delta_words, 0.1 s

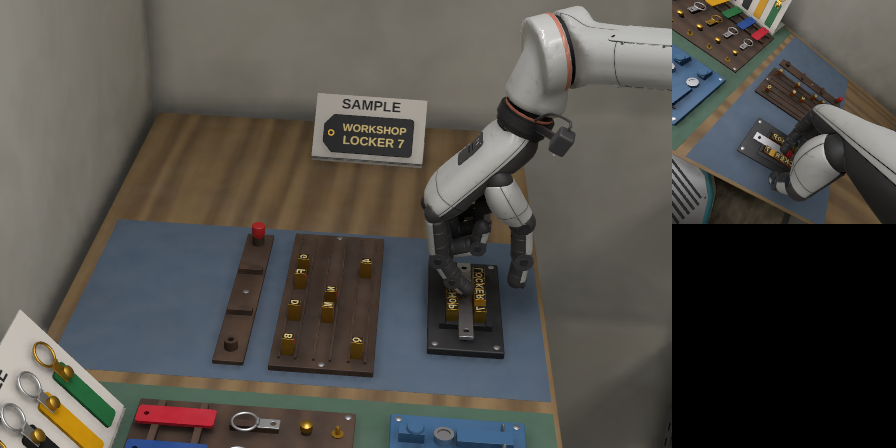R 203 742 1123, 30 95 -5, -95 30 10, 23, tips 22 35 177, 21 97 178, 9 62 105, -14 57 93, -30 56 85. Base. Camera 799, 1 51 86, 100 -3 0

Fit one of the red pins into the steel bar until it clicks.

R right 1 down 1 away 18 tipaway 0 open 1t500500500i499500500m500500500r500500500l500500500 B500500500
